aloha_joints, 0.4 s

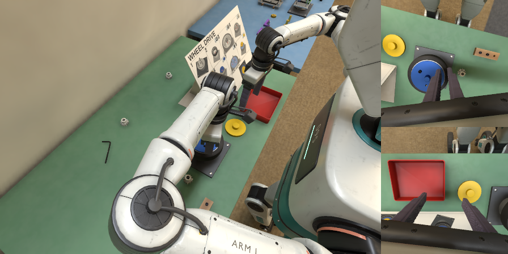R joints 86 69 -82 130 -89 94 -109, 341 -271 94, 0 0 -100, 17 98 0, 95. L joints 111 18 -101 108 -73 80 -73, 369 23 135, 0 0 -100, -34 94 0, 17. Torso joints 336. Base. Camera 254 344 730, 28 -49 -82, -86 -50 0
[1.929, 0.309, -1.771, 1.885, -1.269, 1.391, -1.280, 0.13, 1.493, 1.206, -1.437, 2.276, -1.552, 1.635, -1.899, 0.74, 0.336, 0.000, 0.000, 0.000]

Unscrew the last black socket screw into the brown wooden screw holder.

[1.839, 0.120, -1.711, 1.643, -1.314, 1.448, -2.031, 0.13, 1.493, 1.207, -1.437, 2.276, -1.551, 1.634, -1.900, 0.74, 0.336, 0.000, 0.000, 0.000]
